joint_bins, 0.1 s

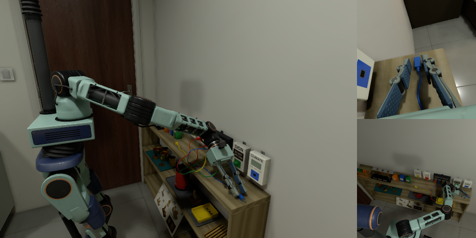R joints 55 100 69 69 37 -86 116, 587 -433 30, 4 -79 -61, -100 -6 1, 28. Torso joints 424. Base. Camera 113 -924 501, 39 88 -28, 91 -41 0

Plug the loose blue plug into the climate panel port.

128 128 128 127 128 129 128 51 128 128 128 128
